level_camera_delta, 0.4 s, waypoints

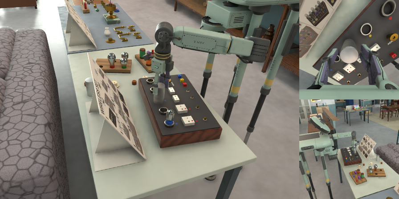R 65 580 867, -1 100 0, 53 0 85, 64. Base. Camera 727, 2 60 80, 100 -3 0

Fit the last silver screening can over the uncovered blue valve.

R473405525500501499504 B500500500
